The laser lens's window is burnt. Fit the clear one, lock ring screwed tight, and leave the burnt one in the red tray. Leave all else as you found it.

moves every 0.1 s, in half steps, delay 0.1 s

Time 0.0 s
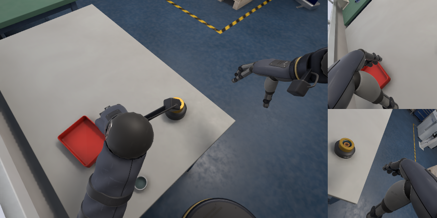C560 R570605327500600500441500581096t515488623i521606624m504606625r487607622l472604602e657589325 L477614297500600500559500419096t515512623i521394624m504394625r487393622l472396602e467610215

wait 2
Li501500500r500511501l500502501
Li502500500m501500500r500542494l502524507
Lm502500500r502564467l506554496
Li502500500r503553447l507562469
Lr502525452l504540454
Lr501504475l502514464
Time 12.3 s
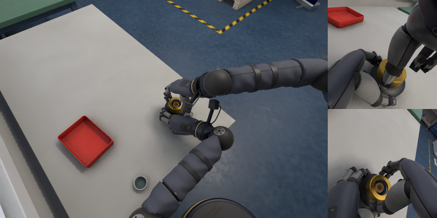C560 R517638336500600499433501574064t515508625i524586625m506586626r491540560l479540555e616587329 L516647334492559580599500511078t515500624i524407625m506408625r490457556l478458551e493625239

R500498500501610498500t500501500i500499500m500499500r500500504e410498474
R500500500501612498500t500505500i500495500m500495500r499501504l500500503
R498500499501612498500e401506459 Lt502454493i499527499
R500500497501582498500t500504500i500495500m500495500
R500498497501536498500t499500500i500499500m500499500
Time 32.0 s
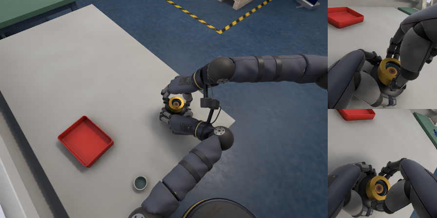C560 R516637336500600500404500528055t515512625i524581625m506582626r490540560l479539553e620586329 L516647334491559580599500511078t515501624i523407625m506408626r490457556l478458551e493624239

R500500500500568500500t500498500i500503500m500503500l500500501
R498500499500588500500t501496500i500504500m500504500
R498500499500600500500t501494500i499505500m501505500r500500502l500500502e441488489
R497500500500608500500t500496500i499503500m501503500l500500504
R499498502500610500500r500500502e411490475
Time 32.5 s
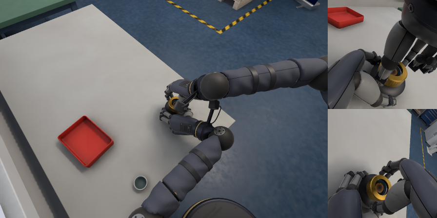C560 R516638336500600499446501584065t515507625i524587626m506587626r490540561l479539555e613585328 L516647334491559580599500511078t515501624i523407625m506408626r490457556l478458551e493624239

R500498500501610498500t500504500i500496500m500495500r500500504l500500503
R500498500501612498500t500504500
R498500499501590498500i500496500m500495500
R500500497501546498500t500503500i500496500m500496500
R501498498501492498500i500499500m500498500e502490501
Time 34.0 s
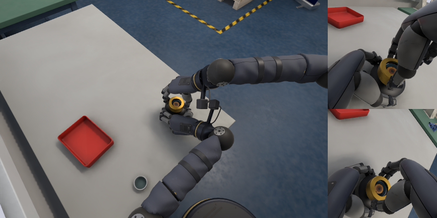C560 R516637336500600500405500532054t515512624i524581625m506581625r490540559l479540554e619585329 L516647334491559580599500511078t515501624i523407625m506408626r490457556l478458551e493624239

R500500500500522500500t500499500i500502500m500502500
R500500500500562500500t500498500i500503500m500503500e486496498
R500500500500584500500t500497500i500504500m500504500r500500501
R498500499500598500500t500494500i500506500m500506500r500500502l500500502
R497500500500608500500t500496500i500504500m500503500r500501503l501499502e425488484
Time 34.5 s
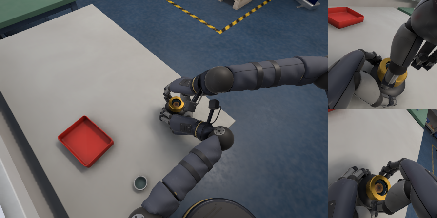C560 R517637336500600499428500569060t515509625i524585625m506585625r491540561l479540555e617585329 L516647334491559580599500511078t515501624i523407625m506408626r490457556l478458551e493624239

R497500500500610500500i500501500r500501504l500499504
R500498500501610498500t500505500i500495500m500495500r499500504
R500498500501610498500e400502460
R498500499501596498500i500495500m500495500
R500500497500554497500t500501500i500499500m500499500 Lt502455494i499527499m500521497
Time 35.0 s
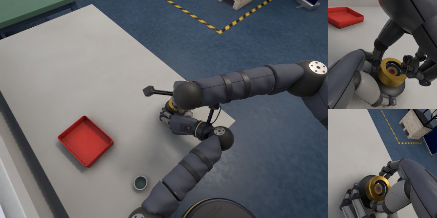C560 R516637336498600500521500598058t515510625i524583626m506584625r490540566l478539559e594584322 L516647334491559580599500511078t515501624i523407625m506408626r490457556l478458551e493624239

R501500498500504497500t500512499i499494500m500494499r500501499l501501499
R502500501500448500500t501527495i499487498m500487497r500500497l501501498
R500500500500408500500t502537490i498481497m499481495l501501497e581488537
R503500500500392500500t502531493i499485498m500485496r500500497
R502498501500390500500t501524496i499487499m500487498r500500497l501500498
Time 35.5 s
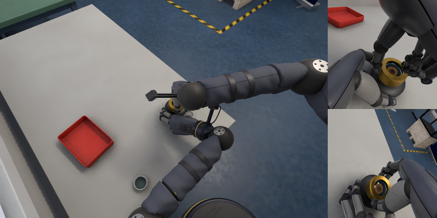C560 R516637336500600500488500599052t516514624i524581625m506581625r490540563l479540557e597584323 L516647334492559580599500511078t515501624i524407625m506408626r490457556l478458551e493624239

R500498500500390500500t500517497i499491499m500490498r500500497l500500498e587504524
R500500500500392500500t500512498i499493499m500493499r500500497l500500498
R500500500500402500500t499509499i500495499m500495499r500501497l500500498e558498509 Le500502500
R500500500499414502500t499506500i500496500m500496500r500501497l500501498
R500498500499436502500t499505500i500497500m500497500
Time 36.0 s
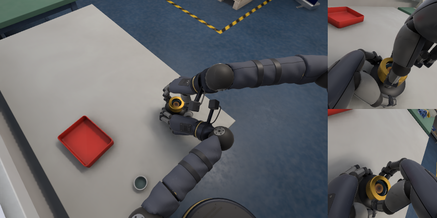C560 R516637336501600500411501546053t516513624i524581625m506581625r490540559l479540554e617584329 L516647334492559580599500511078t515501624i524407625m506408626r490457556l478458551e493624239

R500498500499470502500t500504500i500498500r500501500l500501500
R500500500499492502500t500504500m500497500r500501502l501500501
Rt500505500l501500502
Rt500507499i500497500
Rt500504500i500498500m500498500l499500500
R500500500500502500500t500499500i499500500m500500499r500500499
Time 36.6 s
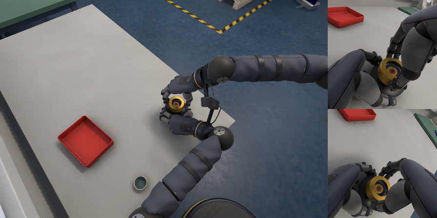C560 R516637336500600499404500527054t515512625i524581625m506582626r490542560l479541554e620586329 L516647334492559580599500511078t515501624i524407625m506408626r490457556l478458551e493624239

R502500501500518500500t500498500i500502500m500502500l500500499
R502500501500546500500t500497500i500503500m500503500e488478498
R500500500500566500500t500496500i500504500m500504500
R498498499500574500500t500496500i500504500m500504500r500499501l500500501
R498500499500576500500t500506500i500497500m500497500r500499507l501498506
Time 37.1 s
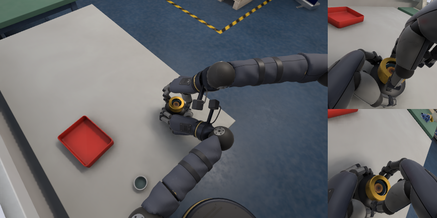C560 R517637336500600499416500554060t515509624i524584625m506585626r490541559l478541554e618583329 L516647334492559580599500511078t515501624i524407625m506408626r490457556l478458551e493624239

R498500499500574500500t501521498i499489499m500489498r500499505l501499504
R500500500501556498500t500505500i500495500m500495500r500500505l501499505
R500498500501526498500t501511499i500495500m500495499r500500501l500500501
R500498500500490500500t502522496i499490499m500490498r500500497l500500498
R500498500500454500500t502524496i499489499r500500497e530498507
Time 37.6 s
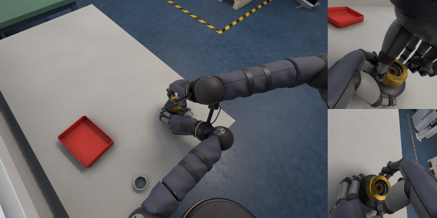C560 R516637336500600500456500590055t515512624i524582625m506582625r490540565l479539559e608582327 L516647334492559580599499511078t515501624i524407625m506408626r490457556l478458551e493624239

R500498500500434500500t502522497i499489499m500489498r500500497
R500498500500428500500t501515498i499492499m500492499r500500497l501501498
R500498500500426500500t500511499i499494500m500494499l501501498
R500500500500426500500t500508499i499495500m500496499r500500497l501501498e526508503
R500498500499444502500t500504500i500498500m500498500r500500499
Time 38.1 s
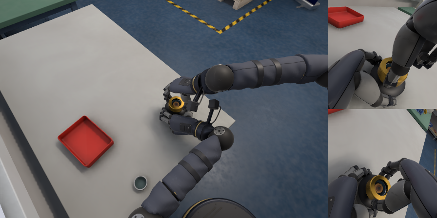C560 R516637336500600500414501551053t515513624i524581625m506581625r490540561l479540555e618584329 L516647334492559580599500511078t515501624i524407625m506408626r490457556l478458551e493624239

R500498500499474502500t500501500i501500500m501500500r500500502l500499501
R500500500500512500500t500499500i500501500m500501500r500500502
R501500498500552500500t500498500i500503500m500503500e490498499
R500500497500578500500t500497500i500504500m500504500l500500501
R498502499501594498500t500494500i500506500m500506500r500500501l500500501
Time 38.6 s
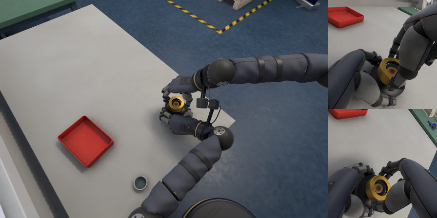C560 R517637336500600499411500545057t515511625i524583625m506583625r490540562l479539556e619584329 L516647334492559580599500511078t515501624i524407625m506408626r490457556l478458551e493624239

R500502500501604498500t500496500i500503500m500503500r500500502l500500502e426488485 Lt503454494m499521497
R499498502503610500500
R500498500503610500500t500504500i500497500m500496500r500500504l500500503e405494470
R500500500501610498500t500505500i500495500m500495500
R500498500501606498500m500495500
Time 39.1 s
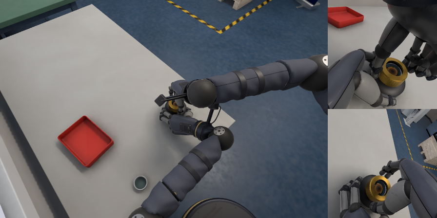C560 R516637336499600499486500599065t515507625i524587625m506587625r490540564l479539558e601583325 L516647334492559580599500511078t515501624i524407625m506408626r490457556l478458551e493624239

R501500498500568497500t500500499i499500500m500499500
R501500498500520497500t501510499i499496500m500495499r500500499l500500499
R503500500500462500500t502525496i499488499m500488498r500500497l500500497e531486516
R502500501500416500500t503539490i499479497m500480495l501500497
R502500501500394500500t502534492i499483497m500483496r500500497
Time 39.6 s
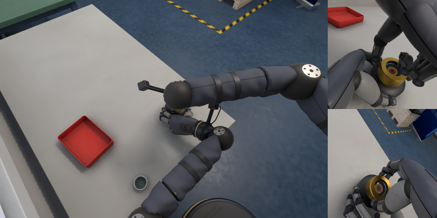C560 R516637336499600500524500597053t516513624i523582625m506582625r491540565l478539558e591583320 L516647334492559580599500511078t515501624i524407625m506408626r490457556l478458551e493624239

R502500501500390500500t501527495i499486498m500486497r500500497l501501498e597498534
R500500500500390500500t500519497i499491499m500490498l501500498
R501500498500390500500t500514498i499494499m500493499r499500497l500500498
R501500498500400500500t500510499i499496500m500495499r499500497l500500498e563500512
R500500500500412503500t499507500i499496500m501496500l500500498
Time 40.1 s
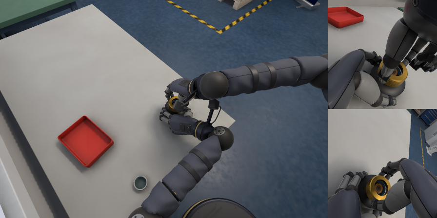C560 R516637336501600499430501572052t516514624i524581625m506581625r491540561l479540555e614584328 L516647334492559580599500511078t515501624i524407625m506408626r490457556l478458551e493624239

R500500500500428503500t499504500i500497500m501497500r500500499
R500500500499460502500t500502500i500499500m500499500r500500501l500500501
R500500500499498502500t501500500i500501500m500501500
R500500500500540500500t501499500i500503500m499502500
R500500500500572500500t501497500i500504500m500504500
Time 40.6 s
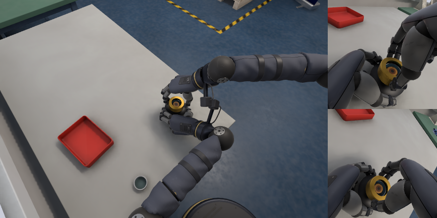C560 R516637336500600499405500531055t515512624i524582625m506582625r490540560l479540554e620585329 L516647334492559580599500511078t515501624i524407625m506408626r490457556l478458551e493624239

R498500499500590500500t500494500i500505500m500505500r500500501l501500501
R498500499500602500500t500494500i500504500m500505500r500500502l500500502
R499500502501608498500i500502500m500501500l500500503
R499498502501610498500t500501500i500499500r500500505l500499504e408492472
R498498499503610500500t500505500i500495500m501495500
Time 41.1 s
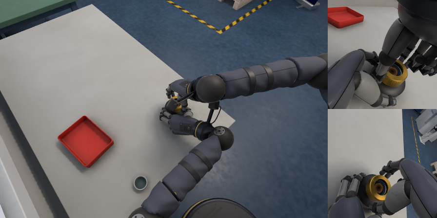C560 R517637336500600499460501592067t515506624i524588625m506588625r490540562l478540556e607583327 L516647334492559580599500511078t515501624i524407625m506408626r490457556l478458551e493624239

R498498499501610498500m501495500
R500500497501582498500t499505500i500495500m500495500e426506464
R501500498501536498500t500505500i500498500
R502498501500478500500t501518498i499491499m500491498r500501498l501501499
R502500501498426499500t502531493i499485498m500485496r500500497l501500497
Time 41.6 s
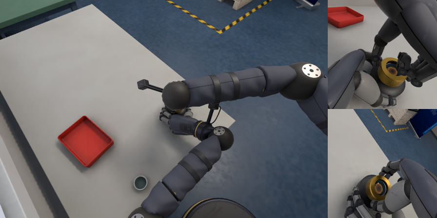C560 R516637336499600501536500593056t515511625i524583625m506583626r490540566l478539559e588583319 L516647334492559580599500511078t515501624i524407625m506408626r490457556l478458551e493625239

R503500500498400499500t502532493i499485498m500485496e586492538
R503498500500392500500t501527494m500486497r500500497l501500497
R500498500500390500500t500519497i499490499m500490498r500500497l501500498e593500529
R500500500500388500500t499514498i499493499m500492499l501501498
R500500500500396500500t499510499i499495500m500494500r500500497l500500498e572502514
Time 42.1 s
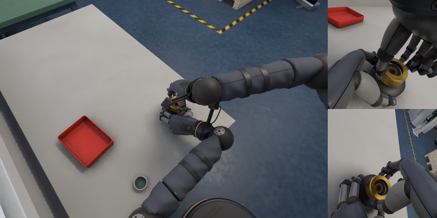C560 R516637336500600499452501588052t516514624i524581625m506581625r490540562l479539555e609582327 L516647334492559580599500511078t515501624i524407625m506408626r490457556l478458551e493624239

R500498500499408502500t499507499i499496500m500496500l500500498
R500498500499420502500t499504500i499497500m500497500l500500498e533504504
R500500500500450503500t500502500i500499500m500499500r500500501l501500500
R500500500500486503500t501500500i501500500m500500499l500500501
R500500500500528500500t500499500i500502500m500502500e494520500
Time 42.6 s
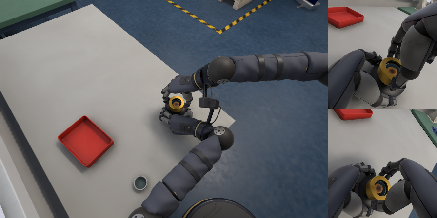C560 R516637336500600500404500530054t515512624i524581625m506582626r491540559l479540553e620583329 L516647334492559580599500511078t515501624i524407625m506408626r490457556l478458551e493624239

R500500500498564499500t500498500i500503500m500503500l500500501e480524499
R500500500500586500500t500496500i500504500m500504500
R498500499500598500500t500494500i500506500m500505500r500500502l500500502
R498498499500606500500t500496500i500503500m500502500r500501504l500500503e425490484
R497498500501610498500l500500503
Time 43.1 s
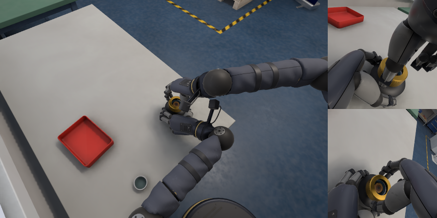C560 R517637336500600499437501578063t515508624i524586625m506587625r491540561l479539555e613586328 L516647334491559580599500511078t515501624i524407625m506408626r490457556l478458551e493624239

R497498500501610498500t500505500i499495500m500495500r499500504l500500504e402498467
R498500499501610498500
R501500498501592498500i500495500m501495500
R500500497501550498500t500504500i500495500m501495500e455500475 Le499500502
R500498500501498498500t500504500i500495500
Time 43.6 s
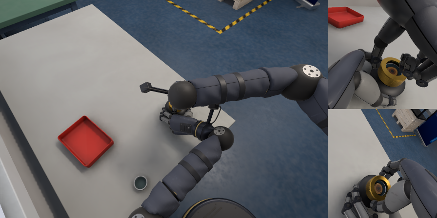C560 R516637336499600500530501595057t515511624i523583625m506583625r490540566l478539560e590587320 L516647334492559580599500511078t515501624i524407625m506408626r490457556l478458551e493624239

R500498500500442500500t500511499i499494500m500494499r500501499l501500499
R500498500498404499500t501528495i499487499m499487497r500500497l501500497
R503498500500392500500t503542488i498480497m499480494e590490536
R501500498500390500500t503539489i499481497m499481495r500500497
R500500500500390500500t502537490i498480497m500481495r500500497l501500498
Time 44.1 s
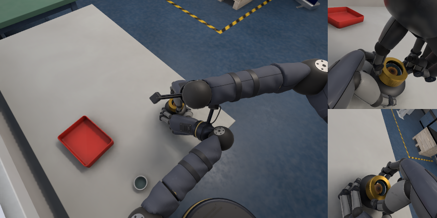C560 R516637336500600499477501597052t516514624i524581626m506581625r490540564l479539557e602585325 L516647334492559580599500511078t515501624i524407625m506408626r490457556l478458551e493624239

R500498500500394500500t501531493i499483497m500483496l501500498e575506516 Le499500502
R500500500499404502500t500524495i499487498m501487497r500500497l501500498e555496510 Le497500500
R500500500499412502500t500517497i499490499m501490498r500500497l500500498
R500496500499440502500t500511499i499494500m501493499l500500498
R500494500499476502500t501508499i499495499m500495499r500501497l500500498
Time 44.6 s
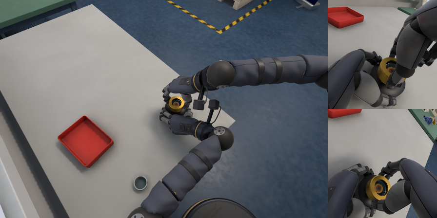C560 R516637336501600500407501538052t515514624i524580625m506581625r490540560l479540554e619586329 L516647334492559580599500511078t515501624i524407625m506408626r490457556l478458551e493624239

R500492500t501506500i499496500m500496500l500501498
R500490500t501510499i499495499m500495499l500501499
R502490501t501516498i499493499m500492498r500502500
Rt501524496i499489498m500488497r500502500l500501500
Rt502528495i499487499m500487497r500502499l500501499
